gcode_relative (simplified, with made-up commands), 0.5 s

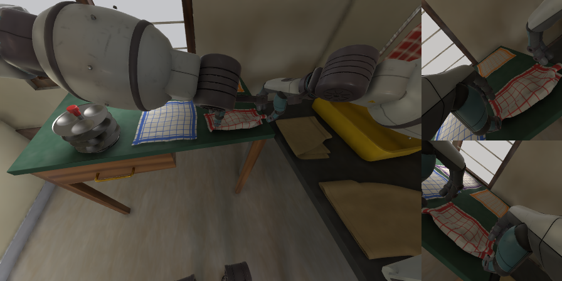R 612 -300 888, 14 1 -99, 98 14 14, 40, tips 21 28 153, 30 88 154, 6 88 154. L 626 -112 890, 15 0 -99, -98 15 -15, 40, tips 22 -28 153, 30 -88 155, 6 -88 155. Base. Head -12 52. Camera 249 -15 1235, 61 -12 -78, -20 -98 0

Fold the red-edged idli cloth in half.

T1 G91 G1 X1.0 Y0.7 Z-0.9 A0.1 B0.5 C-0.5 S48.8
T1 M100 (thumb) 0.4 -4.8 -0.1
T1 M100 (index) -0.4 5.6 -0.3
T1 M100 (middle) 0.0 4.8 -0.1
T2 G91 G1 X0.6 Y-1.5 Z-1.5 A-0.4 B0.3 C0.5 S49.1
T2 M100 (thumb) 0.0 4.7 -0.1
T2 M100 (index) 0.0 -4.9 -0.5
T2 M100 (middle) 0.2 -5.0 0.8
